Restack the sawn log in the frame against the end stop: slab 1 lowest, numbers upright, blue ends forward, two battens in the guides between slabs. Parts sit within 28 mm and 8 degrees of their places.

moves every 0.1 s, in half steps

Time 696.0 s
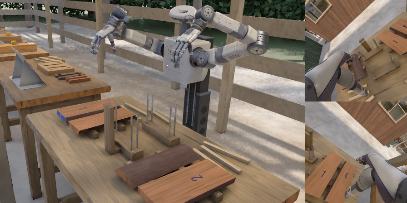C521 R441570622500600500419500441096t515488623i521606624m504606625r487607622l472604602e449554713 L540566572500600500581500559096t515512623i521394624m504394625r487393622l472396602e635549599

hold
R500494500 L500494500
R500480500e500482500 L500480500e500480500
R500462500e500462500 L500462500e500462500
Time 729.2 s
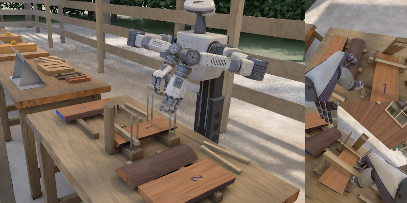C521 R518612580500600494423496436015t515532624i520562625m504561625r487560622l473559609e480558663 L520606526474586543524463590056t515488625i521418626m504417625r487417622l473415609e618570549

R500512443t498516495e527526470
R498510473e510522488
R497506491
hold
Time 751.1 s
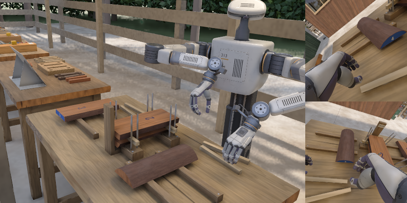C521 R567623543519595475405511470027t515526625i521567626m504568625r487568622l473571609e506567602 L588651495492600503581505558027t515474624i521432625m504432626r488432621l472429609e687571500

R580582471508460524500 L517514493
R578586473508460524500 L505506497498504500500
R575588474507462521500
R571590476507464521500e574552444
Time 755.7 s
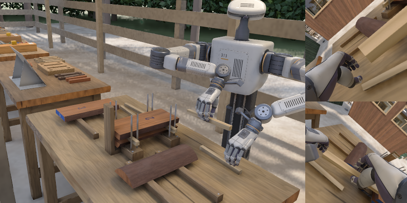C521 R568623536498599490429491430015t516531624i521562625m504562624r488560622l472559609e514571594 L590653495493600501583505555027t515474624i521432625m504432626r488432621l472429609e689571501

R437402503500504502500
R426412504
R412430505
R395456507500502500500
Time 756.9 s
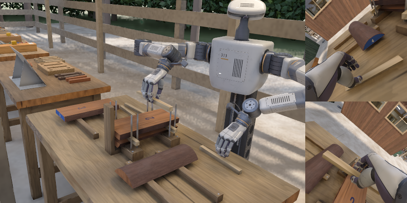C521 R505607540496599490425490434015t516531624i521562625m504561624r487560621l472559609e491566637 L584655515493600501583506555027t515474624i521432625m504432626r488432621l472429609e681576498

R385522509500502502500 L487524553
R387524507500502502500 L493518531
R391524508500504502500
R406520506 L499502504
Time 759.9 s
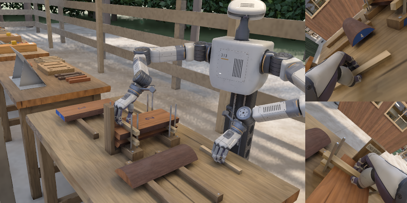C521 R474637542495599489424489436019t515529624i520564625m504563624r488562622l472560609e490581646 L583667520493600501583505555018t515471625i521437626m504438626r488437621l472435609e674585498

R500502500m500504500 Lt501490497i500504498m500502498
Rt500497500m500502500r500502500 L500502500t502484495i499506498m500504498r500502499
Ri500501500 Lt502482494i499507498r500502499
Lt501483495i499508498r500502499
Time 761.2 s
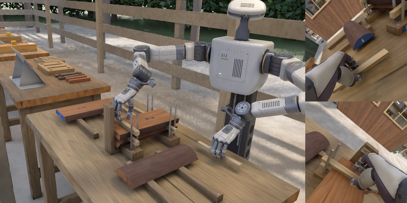C521 R474629544498599489421492439028t515524624i520567625m504567624r488566622l472565609e490577648 L580659522493600501583505555015t516468624i521438625m504439625r487440622l472441609e672581497

R492416561494534475500 L464400530e461442491
R489414575493540468500t500495500i500506500m500507501r500507500l500508500e498466559 L464400532
R491422588494542466500t500486500i500515500m500515500r500512500l501513500 L462400532
R492432596492542464500r500512500 L460402534
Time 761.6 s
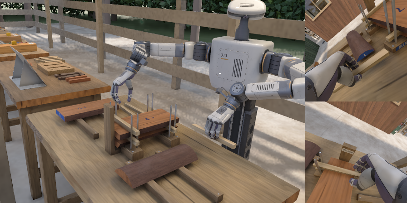C521 R473612558514597482408507461038t515520625i521574625m504574626r488574622l472576610e490571660 L573639528493600501583506555015t516468624i521438625m504439625r487440622l472441609e664570496

R490456608492544464500r500509500l500508500 L459404536502502500500
R488474616494544466500l500504500 L455404537
R489490614495540469500 L453408541
R490498606494534473500 L448414544
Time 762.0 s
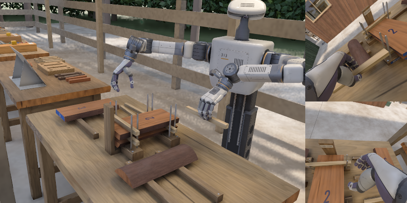C521 R472605580529591470404527489056t515511624i521582625m504582625r488582622l473585610e494570679 L564620536492600502583505555015t516468624i521438625m504439625r487440622l472441609e654558497

R494502584496526477500 L441420549t499484495m500504499r501503499e425442524
R496502558496518485500 L434432554
R497502528499510492500 L427456559
L420480564500502500500
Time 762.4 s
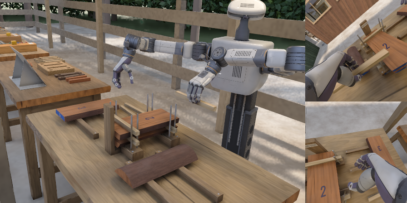C521 R471605593535586463408538502056t515511624i521583625m504582625r488583622l473585610e498571690 L552606547493600502583505555015t516468624i521438625m504439625r488440621l472441609e637549503

L416500567
L415510569
L417518571
L419520573
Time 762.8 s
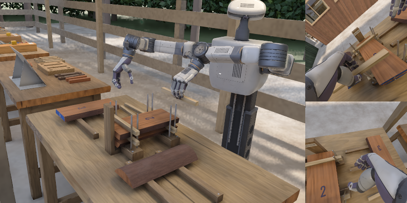C521 R471606592535586463408538502056t515511624i521583625m504582625r488583622l473585610e498571689 L535607561493600502584505554015t516468624i521438625m504439625r488440621l472441609e616549513

L422524568
L425524562e422544556
L441522549e440560541
L460516534e459562527
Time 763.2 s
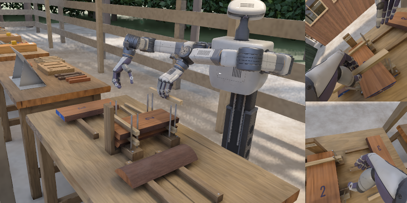C521 R471606593535586463408538502056t515511624i521583625m504582625r488583622l473585610e498571689 L520612574493600502584505554015t516468624i521438625m504439625r488440621l472441609e600557524

L479508517t498484495
hold
hold
hold
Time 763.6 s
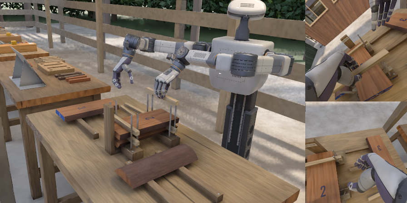C521 R471606592535586463408538502056t515511624i521583625m504582625r488583622l473585610e498571689 L517613576493600502584505554015t515469624i521438625m504439625r488440621l472441609e597561526

hold
hold
hold
R500498500 L500500498
hold
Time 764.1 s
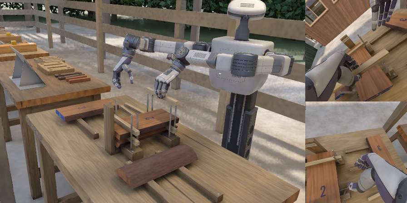C521 R471606592535586463408538502056t515511624i521583625m504582625r488583622l473585610e498571689 L517613576492600502584505554015t515469624i521438625m504439625r488440621l472441609e598561526

R498500498
hold
hold
hold
L500510500
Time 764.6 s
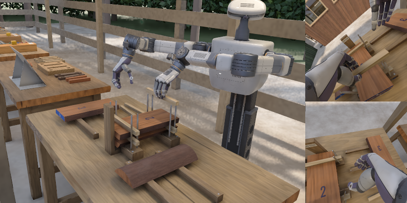C521 R471606592535586463408538502056t515511624i521583625m504582625r488583622l473585610e498571689 L517613576493600502584505554015t515469624i521438625m504439625r488440621l472441609e598561526

L502522502500502500500
L502530502e496534499
L500534502e499550496
Re498502500 L500548500e498552500
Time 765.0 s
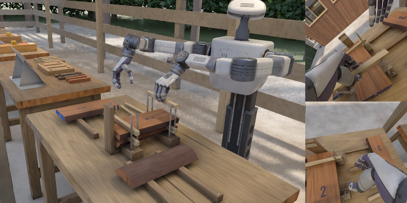C521 R471606592535586463408538502056t515511624i521583625m504582625r488583622l473585610e498571689 L517619576493600502584505553015t515469624i521438625m504439625r488440621l472441609e597567525

Re498502500 L500562500e498562500
L500572500e502572500
L500572500e503578505
L500556500e503562507
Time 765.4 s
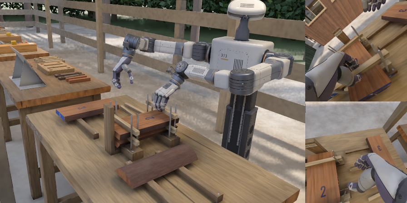C521 R471606592535586463408538502056t515511624i521583625m504582625r488583622l473585610e498571689 L517632576493600502584505553015t515469624i521438625m504439625r488440621l472441609e597581526

L500538500t498488496i500506498m500503499r500502499e506546503
L500518500t499496499i500502500m500501500r500501500e504522501
Lt500501500i500499500m500499500r500499500l500499500e502508500
Lt500503500i500497500m500497500r500497500l500497500
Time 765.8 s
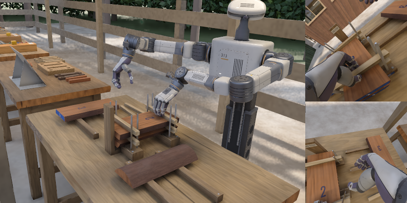C521 R471606592535586463408538502056t515511624i521583625m504582625r488583622l473585610e498570689 L517637576492600502584505553017t515470624i521437625m504438626r488439622l472441609e598587526

Lt500504500i500495500m500495500r500495500l500494500
Li500496500
Li500498500m500496500r500495500l500491500
hold
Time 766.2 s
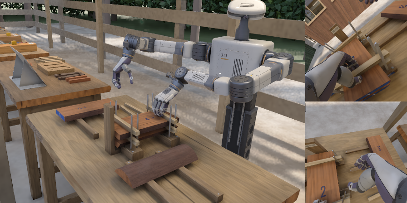C521 R471606592535586463408538502056t515511624i521583625m504582625r488583622l473585610e498570689 L517637576492600502584505553025t515473624i521433625m504433626r488434622l472434609e598587526

Lt500501500
Li500499500
hold
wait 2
R503500482499504496500 L500478500t500512500i500488500m500488500r500488500l501490500
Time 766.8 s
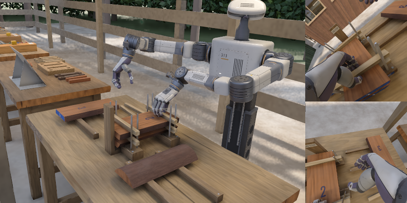C521 R471606592535586463408538502056t515511624i521583625m504582625r488583622l473585610e498570689 L517637576493600502584505553027t515474624i521432625m504432625r488432622l472430609e598587526

R505498460497508493500 L500458498500498500500t500515500i500486500m500486500r500485500l500486500
R507498434496514489500 L500456488502494500500r500488500
R508500416496520485500 L499466471506490501500t500506500l500494500
R510500404497524481500e475492410 L498470443510482502500r500498500l500498500
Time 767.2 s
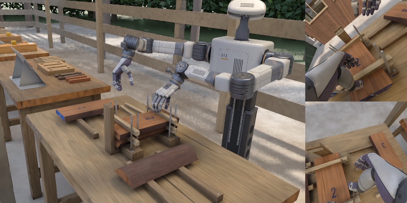C521 R472605581538583458411545509056t515511624i521583625m504582625r488583622l473585610e494570679 L517630574492600503582505556055t515488624i521419625m504418625r488418622l472416609e599583525

R511500398497524481500 L496470416513474504500
R511498398495524481500 L495470398517468505500
R513498399495524481500 L494466390519464505500
R511496398495526481500 L495466386521462506500e540504466
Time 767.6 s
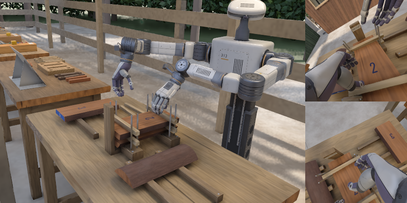C521 R474605560541576449421557522056t515511624i521583625m504582625r488583622l473585610e490569659 L516623555487598512569500573056t515489624i521418625m504418625r488417622l473415609e606581517

R510494402495524483500 L495468388521464506500
R512494407495522483500 L495468386519464505500
R510494415496520485500 L493464383519462505500
R507496434498516487500 L495464388519462505500
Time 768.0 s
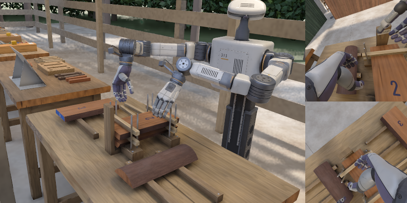C521 R477603540541569441433567532056t515511624i521583625m504582625r488583622l473585610e491569641 L514616532479595522548490587056t515489624i521418625m504418625r488417622l473415609e613581512

R506496454497512491500 L495466388519464505500
R502498478 L496466394517466505500
L496466402517468505500
L497474424513474504500
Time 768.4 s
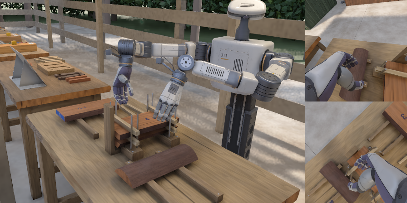C521 R477603534540567438438570535056t515511624i521583625m504582625r488583622l473585610e492569635 L513609511470591529526479594056t515489624i521418625m504418625r488417622l473415609e615578510

L499484449508482503500
R500500500 L498492473504490503500
hold
hold
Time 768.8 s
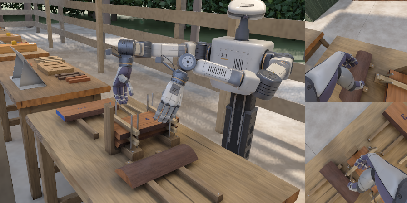C521 R477603534540567438437570535056t515511624i521583625m504582625r488583622l473585610e492569635 L512607503466589530518475595056t515489624i521418625m504418625r488417622l473415609e615577510

hold
hold
L498500500
B499495497
B497485492
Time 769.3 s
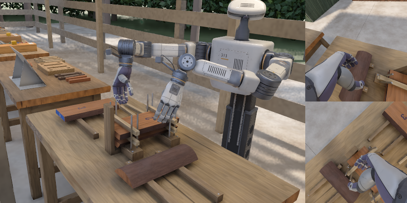C521 R477603534540567438437570535056t515511624i521583625m504582625r488583622l473585610e491569636 L512607504466589530518475595056t515489624i521418625m504418625r488417622l473415609e614577510

B494474487
R492500509498502498500 B491464482
B490455477
B489448473
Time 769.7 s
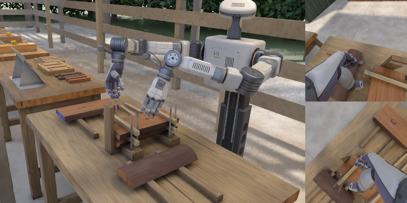C521 R463603554537567435440570538056t515511624i521583625m504582625r488583622l473585610e483569654 L497607522467589532523475594056t515489624i521418625m504418625r488417622l473415609e599577523

B489441470
B490437468
B490434467
B491433466
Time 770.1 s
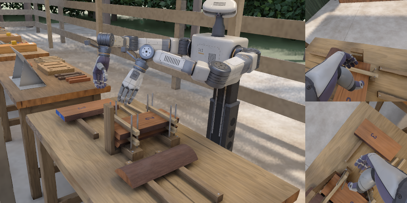C521 R439603591531567432444570544056t515511624i521583625m504582625r488583622l473585610e469569689 L470607556471589535532475591056t515489624i521418625m504418625r488417622l473415609e572577547

R499500504 B494434467
B496437469
B497442471
B499449474
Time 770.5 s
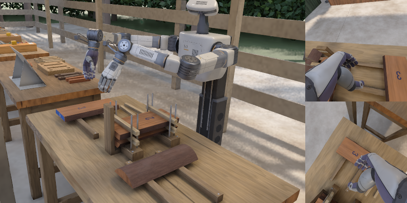C521 R416603630524566429448571549056t515511624i521583625m504582625r488583622l473585610e455569724 L443607592474589537540475588056t515489624i521418625m504418625r488417622l473415609e545577573

L505498497500500500500 B500457478
B501467483
B501477488
B500488494
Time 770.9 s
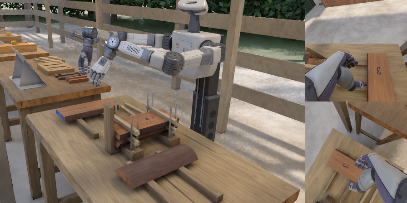C521 R404603652520566428451571551056t515511624i521583625m504582625r488583622l473585610e448569743 L429607613477590538545475586056t515489624i521418625m504418625r488417622l473415609e530576588

hold
L505500493
hold
hold
